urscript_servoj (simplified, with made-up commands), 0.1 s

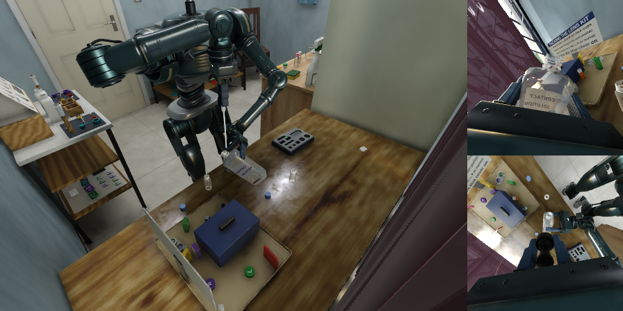R joints 113 53 -90 116 -69 101 -173, 377 -209 406, -1 -1 -100, -84 54 0, 31. L joints 56 0 -124 84 -57 -63 -99, 392 -188 138, 66 -75 4, -50 -48 -73, 75. Torso joints 453. Base. Camera 854 -678 744, -53 55 -65, 75 66 -5
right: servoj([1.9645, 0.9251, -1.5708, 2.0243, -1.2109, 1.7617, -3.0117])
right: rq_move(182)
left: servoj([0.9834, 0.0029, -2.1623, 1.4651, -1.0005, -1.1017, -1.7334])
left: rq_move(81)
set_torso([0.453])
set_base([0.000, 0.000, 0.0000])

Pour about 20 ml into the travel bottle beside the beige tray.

right: servoj([1.9645, 0.9251, -1.5711, 2.0249, -1.2113, 1.7608, -3.0114])
right: rq_move(196)
left: servoj([0.9901, -0.0546, -2.1981, 1.4105, -0.9862, -1.0899, -1.8806])
left: rq_move(92)
